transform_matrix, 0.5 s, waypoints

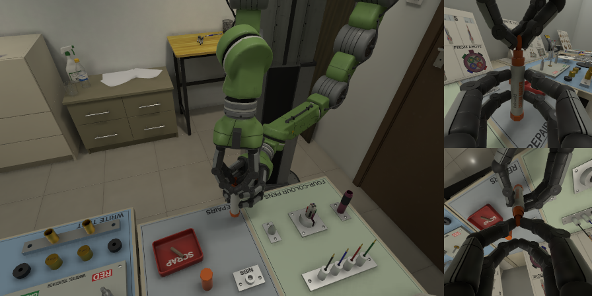R 554 -317 166, 27 -8 -96, 27 96 0, 1, tips 18 -8 146, 18 9 145, -18 5 146, -18 -5 146. L 529 -307 93, 81 -59 -1, -59 -81 0, 14, tips 19 14 146, 18 -16 146, -18 -16 146, -18 15 146. Base. Camera 903 -391 564, -76 10 -65, 14 99 0
right matrix: -0.923 0.275 0.269 0.554 0.263 0.961 -0.080 -0.317 -0.280 -0.003 -0.960 0.166; gripper: 0.001; thumb: 0.018 -0.008 0.146; index: 0.018 0.009 0.145; middle: -0.018 0.005 0.146; ring: -0.018 -0.005 0.146
left matrix: 0.009 -0.592 0.806 0.529 -0.005 -0.806 -0.591 -0.307 1.000 0.001 -0.010 0.093; gripper: 0.014; thumb: 0.019 0.014 0.146; index: 0.018 -0.016 0.146; middle: -0.018 -0.016 0.146; ring: -0.018 0.015 0.146
base: 0.000 0.000 0.000

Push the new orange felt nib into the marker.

right matrix: -0.923 0.276 0.267 0.553 0.264 0.961 -0.082 -0.318 -0.279 -0.005 -0.960 0.170; gripper: 0.000; thumb: 0.018 0.021 0.127; index: 0.018 -0.029 0.119; middle: -0.018 -0.034 0.115; ring: -0.018 0.034 0.115
left matrix: 0.003 -0.592 0.806 0.530 0.002 -0.806 -0.592 -0.307 1.000 0.003 -0.001 0.100; gripper: 0.001; thumb: 0.019 -0.014 0.131; index: 0.019 0.027 0.116; middle: -0.017 0.026 0.119; ring: -0.017 -0.025 0.120
